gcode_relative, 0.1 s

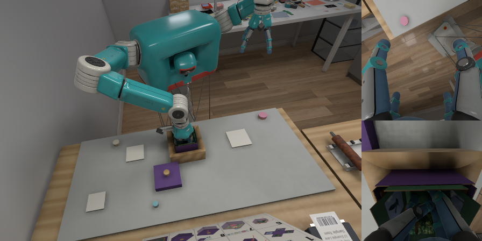R 438 -216 60, -3 6 -100, -41 91 6, 0, tips 0 20 113, 18 0 131, 0 26 131, -18 0 131. L 350 205 326, 0 0 -100, 0 -100 0, 126, tips 0 73 123, 73 0 123, 0 -73 123, -73 0 123. Base. Camera 911 -436 729, -64 29 -72, 49 87 -9

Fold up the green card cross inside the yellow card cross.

T1 G91 G1 X-0.2 Y-0.1 Z-7.0
